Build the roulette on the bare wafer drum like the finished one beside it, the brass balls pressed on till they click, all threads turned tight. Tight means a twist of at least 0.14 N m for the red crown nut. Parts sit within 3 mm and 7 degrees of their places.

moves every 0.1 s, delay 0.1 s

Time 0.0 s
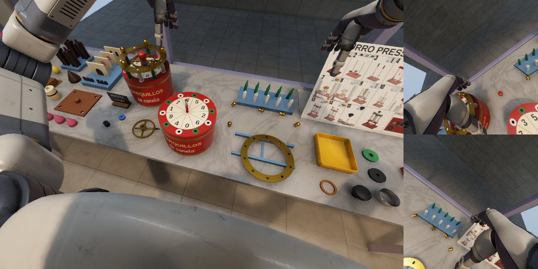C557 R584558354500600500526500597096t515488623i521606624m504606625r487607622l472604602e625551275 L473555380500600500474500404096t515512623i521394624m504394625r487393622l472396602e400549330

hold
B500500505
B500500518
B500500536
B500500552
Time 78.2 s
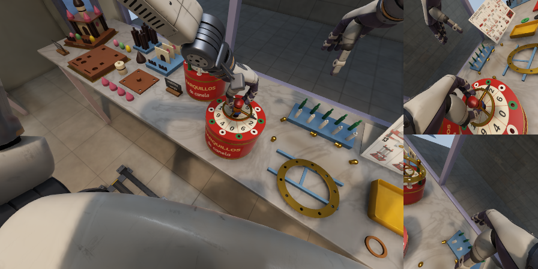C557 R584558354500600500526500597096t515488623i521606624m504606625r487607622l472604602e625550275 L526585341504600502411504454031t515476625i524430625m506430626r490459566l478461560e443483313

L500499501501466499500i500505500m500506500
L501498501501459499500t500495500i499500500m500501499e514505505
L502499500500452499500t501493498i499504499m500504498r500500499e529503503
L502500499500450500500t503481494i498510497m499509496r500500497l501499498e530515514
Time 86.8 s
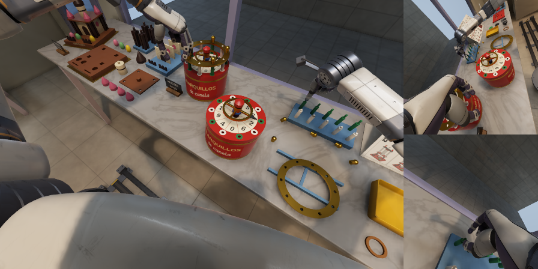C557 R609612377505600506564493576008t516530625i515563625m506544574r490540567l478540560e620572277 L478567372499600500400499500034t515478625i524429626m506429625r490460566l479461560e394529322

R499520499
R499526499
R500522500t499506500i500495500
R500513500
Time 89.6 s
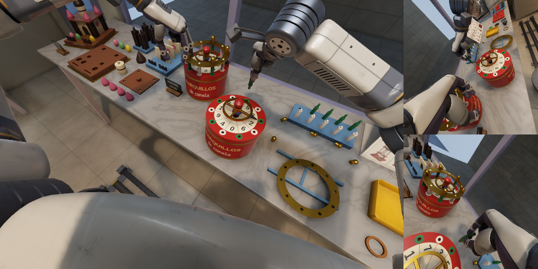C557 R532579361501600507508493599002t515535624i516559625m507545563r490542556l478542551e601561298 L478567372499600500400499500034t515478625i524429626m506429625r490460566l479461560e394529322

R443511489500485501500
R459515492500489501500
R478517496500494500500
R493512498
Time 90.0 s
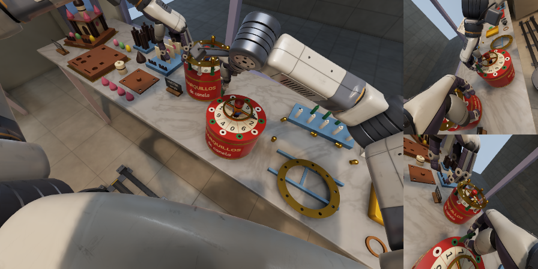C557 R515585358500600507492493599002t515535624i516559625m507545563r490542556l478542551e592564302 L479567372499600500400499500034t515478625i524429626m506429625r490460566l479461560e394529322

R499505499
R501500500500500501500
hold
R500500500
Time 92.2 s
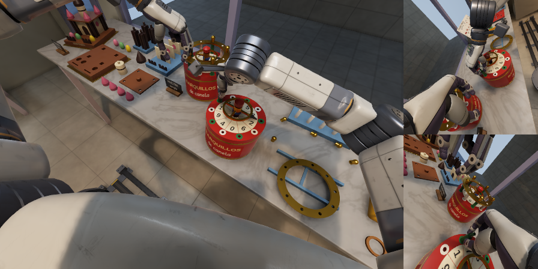C557 R515591358499600507492493599004t515534624i516560626m507545563r490542556l478542551e592568301 L478567372499600500400499500034t515478625i524429626m506429625r490460566l479461560e394529322

R501486500e499488503
R505477501m500500501
R523478502500502500500i500501500m500501503r500499504l500498504
R545484504500505500500t500499500m500499506l500499503
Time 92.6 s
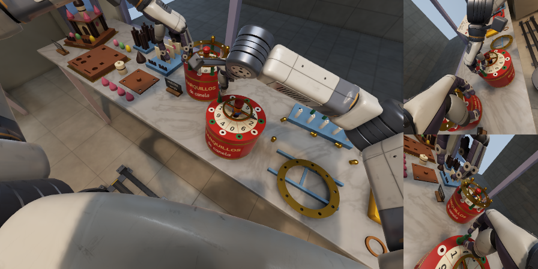C557 R516585358499600507492493599008t515531624i515563625m507545564r490542556l478542551e595564301 L479567372499600500400499500034t515478625i524429626m506429625r490460566l479461560e394529322

R560492505500506500500m500497506r501498504l501497504
R566498505500506500500m499498506r500499505l501499504
R567500505500506500500m499500505l501499504e539500468
R567500505500506500500r500501503e536497467
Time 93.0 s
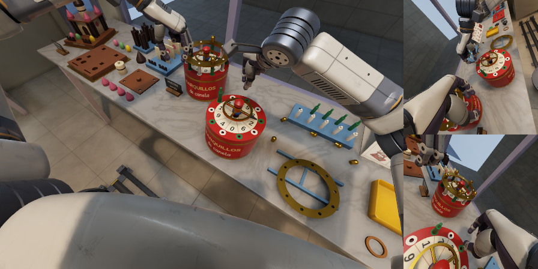C557 R537582360500600507499493600008t515530624i515564625m507543570r490540562l479539556e606564293 L478567372499600500400499500034t515478625i524429626m506429625r490460566l479461560e393529322

R567502505500505500500m500500502r500500502e534498465
R567507505500505500500m500500502r500500502l500500501e529500466
R565515505500505500500m500500501
R561522505500505500500
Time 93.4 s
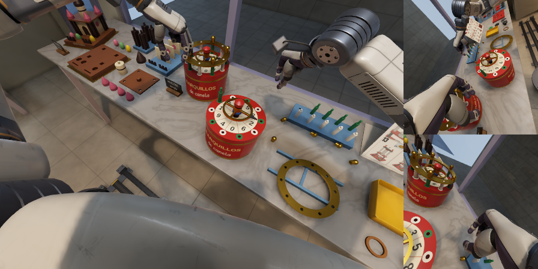C557 R568583362500600507508493599008t515530624i515564625m506543574r490540566l478539559e623564276 L478567372499600500400499500034t515478625i524429626m506429625r490460566l479461560e394529322

R558533505500505500500
R553540505500505500500
R547544504500505499500
R540543503500504499500
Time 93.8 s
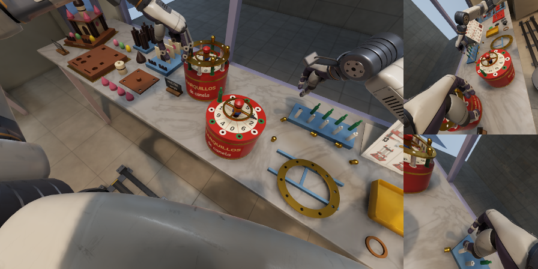C557 R591597364500600507514493599008t515530624i515564625m506543574r490540566l478539559e628569264 L478567372499600500400499500034t515478625i524429626m506429625r490460566l479461560e394529322

R525537501
R510528500500501500500e501506493
R501515500
hold
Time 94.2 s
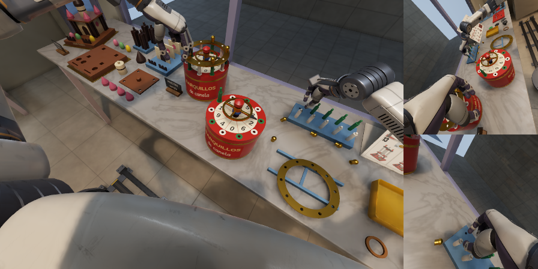C557 R600611364501600506517493598008t515530624i515564625m506543574r490540566l478539559e629572261 L478567372499600500400499500034t515478625i524429626m506429625r490460566l479461560e393529322

hold
hold
R501510501
R501521501
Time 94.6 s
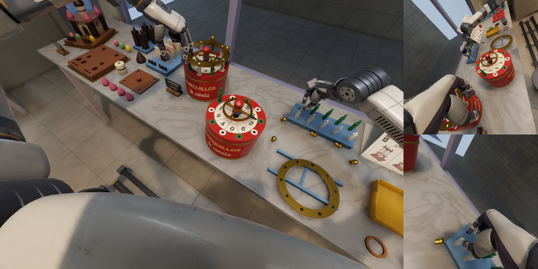C557 R600612364501600507517493598008t515530624i515564625m506543574r490540566l478539559e629572261 L478567372499600500400499500034t515478625i524429626m506429625r490460566l479461560e394529322

R500527500
R500523500t500505500i500495500
R500514500
Ri500495500
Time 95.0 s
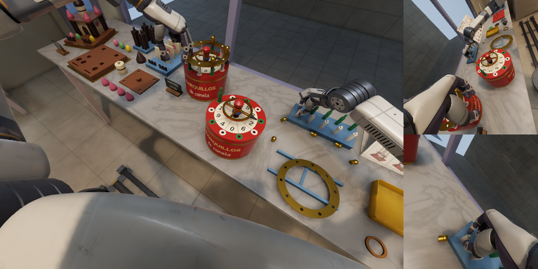C557 R600622364501600507517493598004t515533624i515560626m506543574r490540566l478539559e627576260 L478567372499600500400499500034t515478625i524429626m506429625r490460566l479461560e394529322

Ri501494500
Rt501503499i501496499
Rt501508497i501492497m500500498r500500498l501501498
Rt501513496i501490496m500500497r500500497
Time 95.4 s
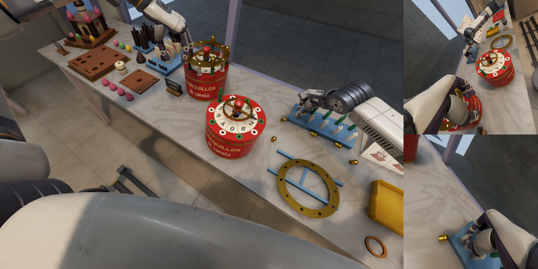C557 R600622365501600507517493598002t515533624i516558626m506544574r490540566l478539559e628576260 L478567372499600500400499500034t515478625i524429626m506429625r490460566l479461560e394529322

Rt501512496m500500497l501501497
R500497500i502489496m500500497r500500497
R499486500m500500497r500500497l501500498
R497472500500499500500m500500497l500500498
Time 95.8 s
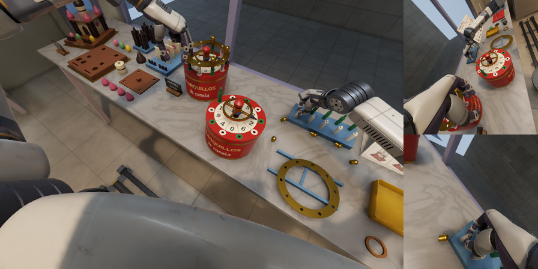C557 R600621364501600507517493598001t515534624i516558625m506544570r490540562l479540556e628576260 L478567372499600500400499500034t515478625i524429626m506429625r490460566l479461560e394529322

R486457500500495500500m500500497r500500497l500500498
R473448499500491500500
R464442499500488500500m500500497r500501497l500501498e499479516
R458443499500486500500e496478520
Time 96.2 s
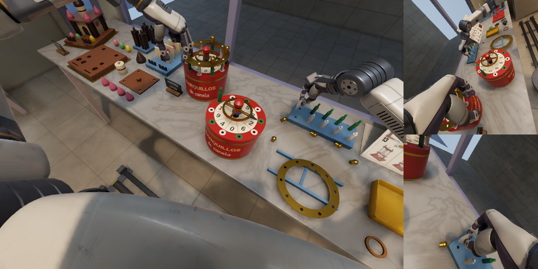C557 R591600364500600507507493600002t515534624i516558625m506544567r490540559l479540554e628569264 L478567372499600500400499500034t515478625i524429626m506429625r490460566l479461560e394529322

R452450499500485500500e492481524
R445459498500483500500m500500497r500501498l500501498
R438475498499482500500
R433487498499482500500
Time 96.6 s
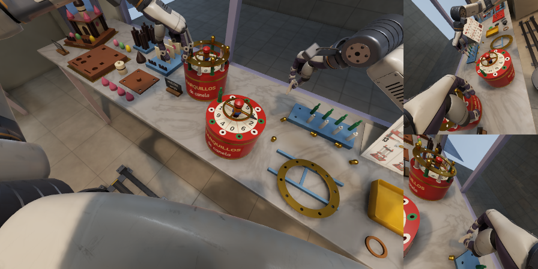C557 R569583364499600507483493598002t515534624i516558625m506544564r490542557l478542551e623563275 L478567372499600500400499500034t515478625i524429626m506429625r490460566l479461560e394529322

R430496498500481501500m500501499r499501499
R430499498500480501500
R432501498500479500500e471501530
R437501498500479500500e472499527
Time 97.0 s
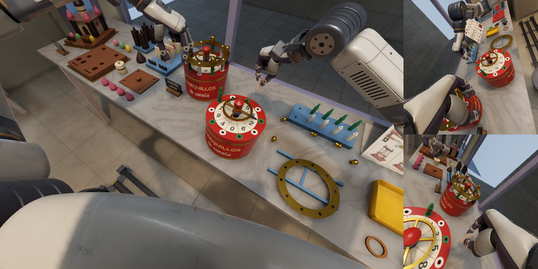C557 R540582363497600506456493590002t515534624i516558625m506545563r490542556l478542551e612564288 L478567372499600500400499500034t515478625i524429626m506429625r490460566l479461560e394529322

R455507499500485501500
R475514499500492501500
R492512499500497500500
hold
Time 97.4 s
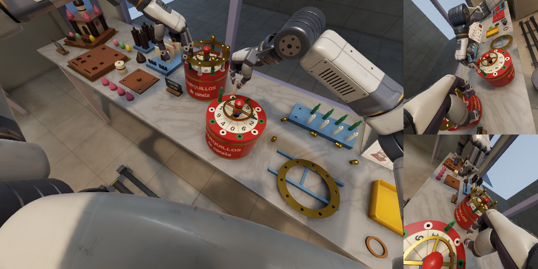C557 R527586362496600505443494582002t515534624i516558625m506545563r489542556l478542551e606566293 L478567372499600500400499500034t515478625i524429626m506429625r490460566l479461560e394529322

hold
hold
hold
R500501501
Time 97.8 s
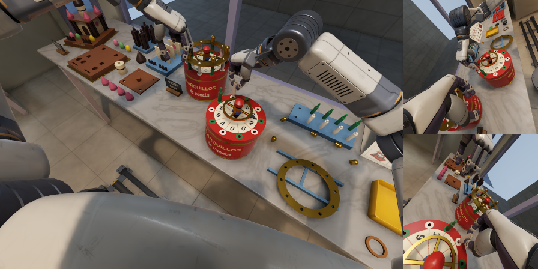C557 R527586362496600506443493582002t515534624i516558625m506545563r489542556l478542551e606566293 L478567372499600500400499500034t515478625i524429626m506429625r490460566l479461560e394529322

R501503501
R500505500
R500506500
R500506500
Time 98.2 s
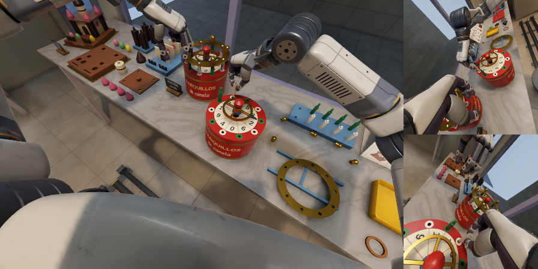C557 R527587362496600505443493582002t515534624i516558625m506545563r489542556l478542551e606566293 L478567372499600500400499500034t515478625i524429626m506429625r490460566l479461560e394529322

R500506500
R500506500
R500506500
R500506500t502511497r500501500
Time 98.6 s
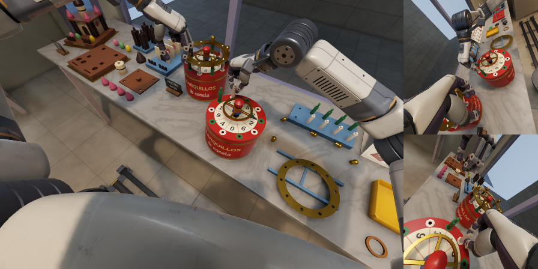C557 R527590362496600505443493582002t515534624i516558625m506545563r489542556l478542551e606568292 L478567372499600500400499500034t515478625i524429626m506429625r490460566l479461560e394529322

R500506500
hold
hold
hold
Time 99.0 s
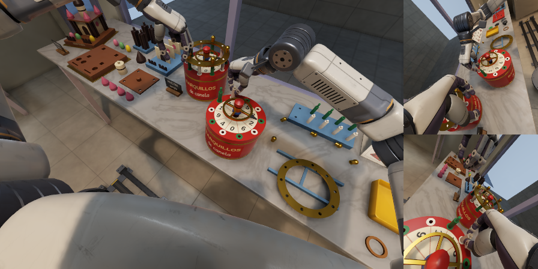C557 R527591362496600506443493582002t515534624i516558625m506545563r490543556l478542551e606569292 L478567372499600500400499500034t515478625i524429626m506429625r490460566l479461560e394529322

Rt501509497i501492497
R500499500t500504499i500497499
R500498500t500499500i500501500
R500495500t500497500i500503500
R501485500t500496500i500503500
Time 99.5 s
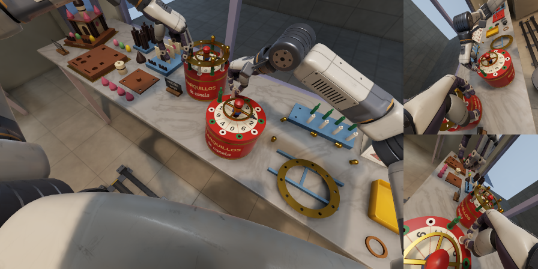C557 R527591362496600505443494582004t515533624i516559625m506545563r490543556l478542551e606568292 L478567372499600500400499500034t515478625i524429626m506429625r490460566l479461560e394529322

R506477500500502501500
R526484498500509501500t500499500i499502500m500500502r500499502l500499501
R550499497500518500500i499502500m500501504r500500504l501497503
R565512496500523500500m500499505r500499504l500499504
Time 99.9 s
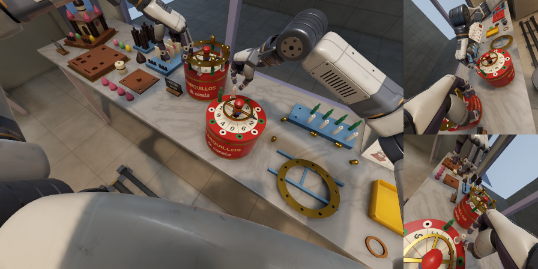C557 R534585362496600506450493587008t515530624i515562625m506545564r490542557l478541552e612566288 L479567372500600500400500500034t515478625i524429626m506429625r490460566l479461560e394529322

R568518495500524500500i500501500m500498508r501497504l501499503e532504463
R568520495500524500500m500499506r500497504e529502463
R567520496500524499500m500501504r500498504l500500503
R568520496500525499500m500500502r500500502l500500503
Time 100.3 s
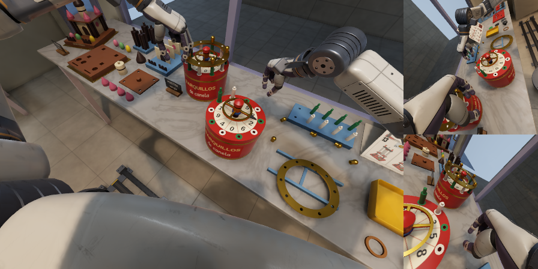C557 R558591360498600507478493597008t515530624i515564625m507543571r490540562l478539555e621567277 L478567372499600500400499500034t515478625i524429626m506429625r490460566l479461560e393529322

R567519496500525500500m500500502r500500502
R568520496500525500500l501500502
R568520496500525500500r500500502
R565521497500523500500r500501501e510499477
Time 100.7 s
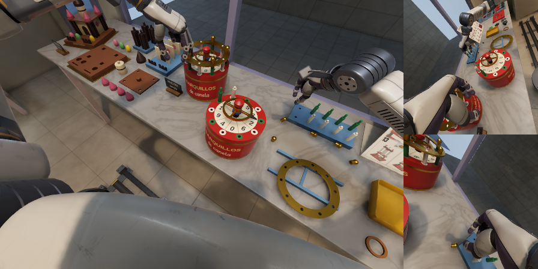C557 R590600358501600507518493598008t515530624i515564625m507544574r490539565l479539558e630570260 L478567372499600500400499500034t515478625i524429626m506429625r490460566l479461560e394529322

R557522497500521499500
R537524498500514499500
R517524499t500499500
R505516500500502500500
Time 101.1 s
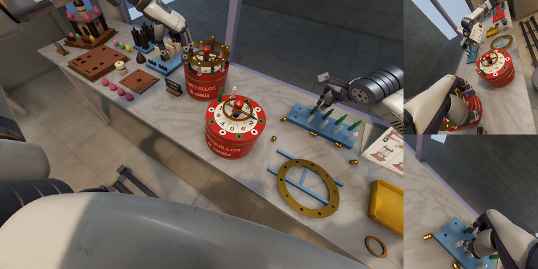C557 R610609357503600507542493591009t515530624i515564625m507544574r490540566l479540559e631571255 L478567372499600500400499500034t515478625i524429626m506429625r490460566l479461560e393529322

hold
hold
hold
hold
R500510500
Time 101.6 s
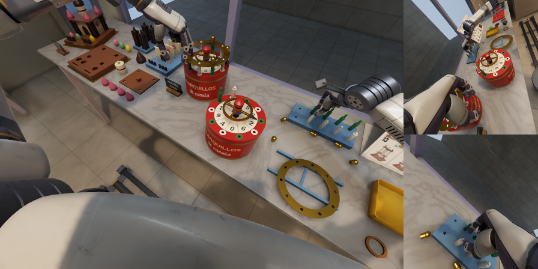C557 R610612357503600507543493590009t515529624i515564625m507544574r490540566l479540559e631572255 L478567372499600500400499500034t515478625i524429626m506429625r490460566l479461560e394529322

R500520500
R500524500
R500520500t500504500i501495500
R500513499
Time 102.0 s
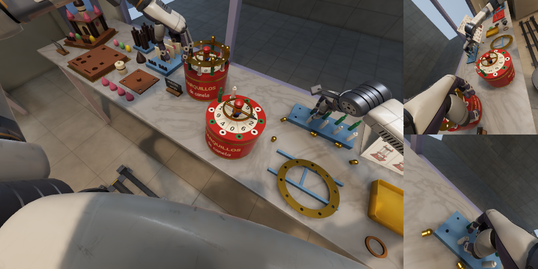C557 R610619357503600507543493590009t515529624i515564625m507544574r490540566l479540559e630575254 L478567372499600500400499500034t515478625i524429626m506429625r490460566l479461560e394529322

Rt500504500i500495500
R500500500t500504500i500495500
Rt500499500i500498500
Rt500504499i501495498
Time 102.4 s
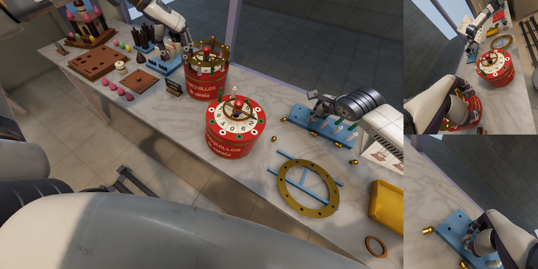C557 R610621357503600507543493590003t515533624i516559626m507544574r490540566l479540559e630575254 L478567372499600500400499500034t515478625i524429626m506429625r490460566l479461560e394529322

Rt500508498i501492497m500500497r500500497l500500497
Rt501509497
Rt501510497i501493498m500500497r500500497
Ri501492497m500500497r500500497l501501498
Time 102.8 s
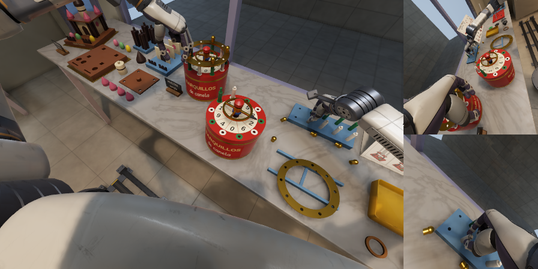C557 R610622357503600507543493590002t515533624i516557625m507544572r490540564l479540557e630575254 L478567372499600500400499500034t515478625i524429626m506429625r490460566l479461560e394529322

R500498500m500500497l501501498
R500488500i502491497m500500497r500500497l501501498
R498474500499499500500m500500497r500500497l500500498
R489459499500496500500m500500497l500500498
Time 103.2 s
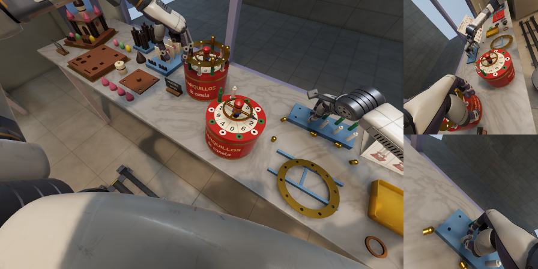C557 R610619357503600507543493590002t515534624i516558625m507544568r490540560l479541554e631574254 L478567372499600500400499500034t515478625i524429626m506429625r490460566l479461560e394529322

R478449498500493500500t501510497i501491497m500500497r500501497l500500498e503481508
R470444497500491500500i501490497m500500497l500501498
R466443497499490500500
R463444497500490500500t501511497i501489496m500501498r499501499
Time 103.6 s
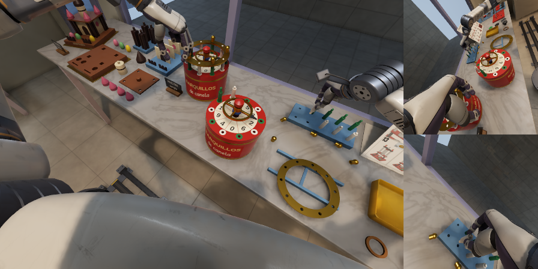C557 R601597356502600507533493594002t515534624i516558625m507544564r490541557l479541552e631566259 L478567372499600500400499500034t515478625i524429626m506429625r490460566l479461560e394529322

R461445497500489500500
R457450496500488500500r499502499
R452454495499487500500e489482527
R446462495499487500500e485482531
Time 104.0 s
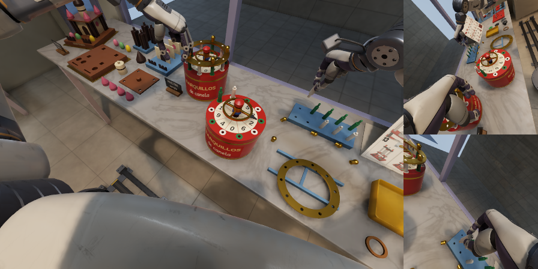C557 R584576355501600507518493598002t515534624i516557625m507545563r490542556l478542551e628559269 L478567372499600500400499500034t515478625i524429626m506429625r490460566l479461560e394529322

R441469495500486500500e482484532
R436479494500486500500
R435486494500486500500
R434494494500485501500
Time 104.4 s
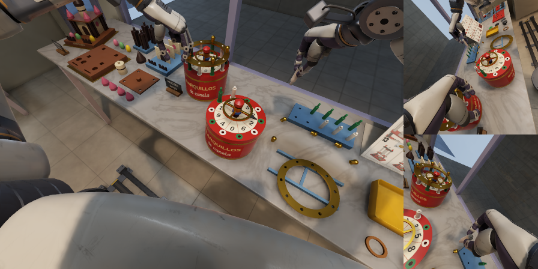C557 R559564352500600507498493600002t515534624i516557625m507545563r490543556l478542551e619554282 L478567372499600500400499500034t515478625i524429626m506429625r490460566l479461560e394529322

R433498494500485501500
R432500493500486500500
R434502494500486500500e464495530
R437512494500483500500
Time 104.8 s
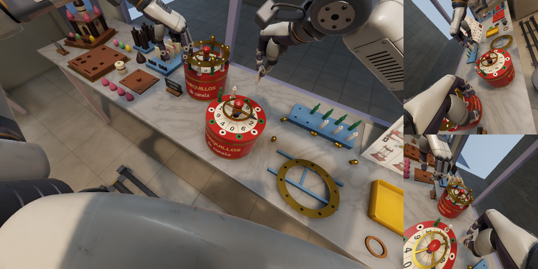C557 R535563350499600507480493598002t515534624i516557625m507545563r490543556l478542551e609554293 L478567372499600500400499500034t515478625i524429626m506429625r490460566l479461560e394529322

R443525495500480501500
R456540495500478501500
R470547497500479501500
R485543499500486501500
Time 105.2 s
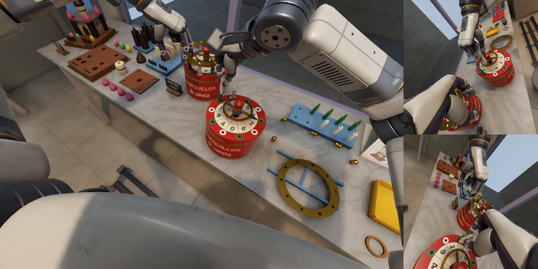C557 R510575347497600506451493587002t515534624i516557625m507545563r490543556l478542551e597562300 L479567372499600500400499500034t515478625i524429626m506429625r490460566l479461560e394529322

R493531499500493501500
R498516499
R500506500
hold
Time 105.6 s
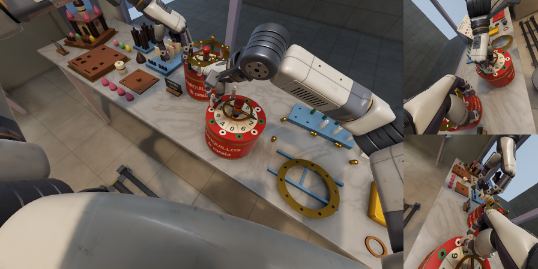C557 R507586347496600505443493582002t515534624i516557625m507545563r490543556l478542551e597567299 L478567372499600500400499500034t515478625i524429626m506429625r490460566l479461560e394529322

hold
hold
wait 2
R500501499
R500503499
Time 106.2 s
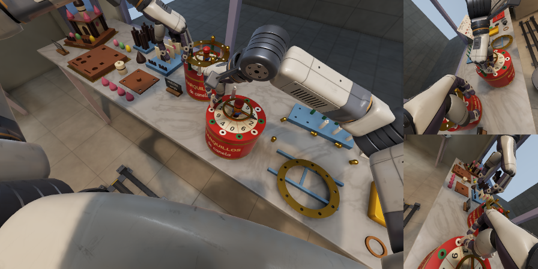C557 R507586347496600506443493582002t515534624i516557625m507545563r490543556l478542551e597568299 L478567372499600500400499500034t515478625i524429626m506429625r490460566l479461560e394529322

R500505500
R500506500
R500506500
R500506500
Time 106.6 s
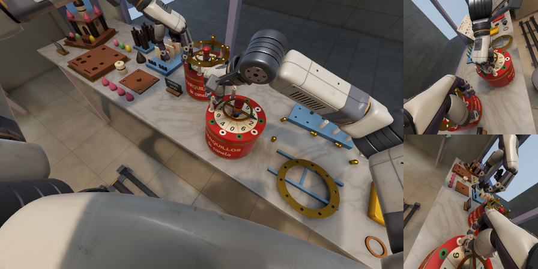C557 R507588347496600506443493582002t515534624i516557625m507545563r490543556l478542551e597569298 L478567372499600500400499500034t515478625i524429626m506429625r490460566l479461560e394529322

R500506500
R500506500
R500506500
Rt502512496i501490497
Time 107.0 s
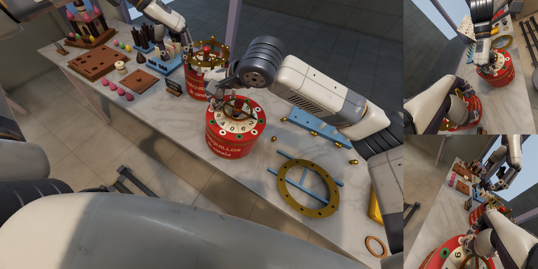C557 R507591347496600506443493582002t515534624i516557625m507545563r490543556l478542551e598570298 L478567372499600500400499500034t515478625i524429626m506429625r490460566l479461560e394529322

hold
hold
Rt501505498i501495498
R500499500t500499500i500499499
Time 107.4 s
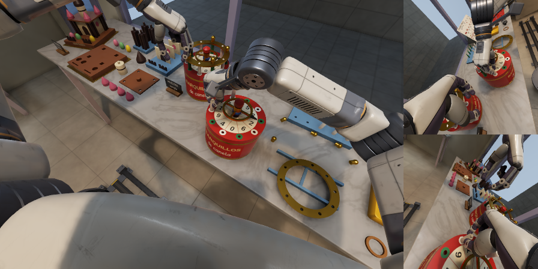C557 R507591347496600506443493582002t515534624i516558626m507545563r490543556l478542551e598571297 L478567372499600500400499500034t515478625i524429626m506429625r490460566l479461560e394529322

R500498500t500497500i500502499
R500495500t500496500i500504500
R500484500
R503472500500503500500t500499500i499503500m500500502r500499501l500499501e499479506
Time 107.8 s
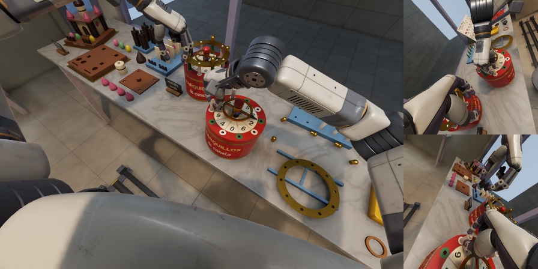C557 R507588347496600506443493582008t515530624i516561625m507545563r490543556l478542551e597569298 L478567372499600500400499500034t515478625i524429626m506429625r490460566l479461560e394529322

R516459503500516499500i499502500m500501503r500498503l500498504
R533453506500528499500m500499506r500498506l500499503
R551463510500531500500m500496506r500500505l501499506
R563480513500527500500m499498507r500500503
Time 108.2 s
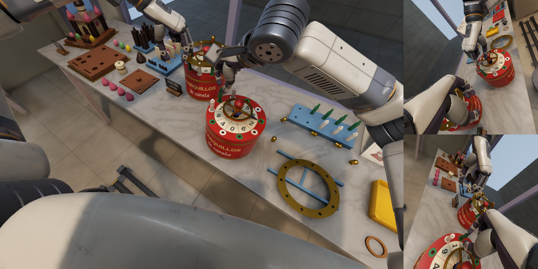C557 R519572350498600507471493595008t515530624i515563625m507544568r490541561l478540555e601558298 L479567372500600500400500500034t515478625i524429626m506429625r490460566l479461560e394529322

R570494514500522500500m499500505r500500502l501499504
R572498515500519500500r500500502l500500502
R571500514500517500500m500500502r500500502
R571501514500517499500r500500502l500500501e529498471
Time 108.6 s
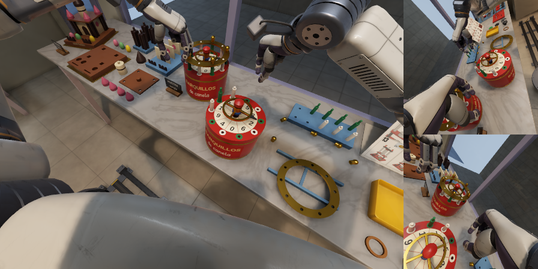C557 R548570355499600507499493600008t515530624i515563625m506543573r490541564l478539559e614558288 L478567372499600500400499500034t515478625i524429626m506429625r490460566l479461560e393529322

R571503514500517499500m500500501e526496472
R570505514500518500500
R569513514500518500500r500499501
R566520514500518499500
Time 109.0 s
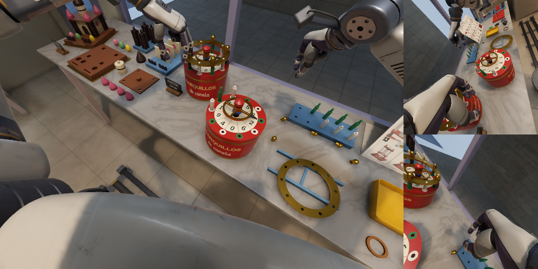C557 R573571360501600507521493598008t515530624i515563625m506543574r490541565l478539560e621557279 L478567372499600500400499500034t515478625i524429626m506429625r490460566l479461560e394529322

R563531513500518499500
R559538512500518500500
R555546511500518500500
R551549510500517499500e503514489
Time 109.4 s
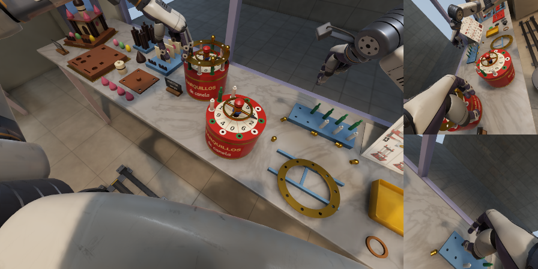C557 R602587366503600506548494588008t515530624i515563625m506543574r490540566l478539560e626563270 L478567372499600500400499500034t515478625i524429626m506429625r490460566l479461560e394529322

R546551509501516499500e501514492
R541549508501514499500
R526542505500509500500
R512531503500504500500
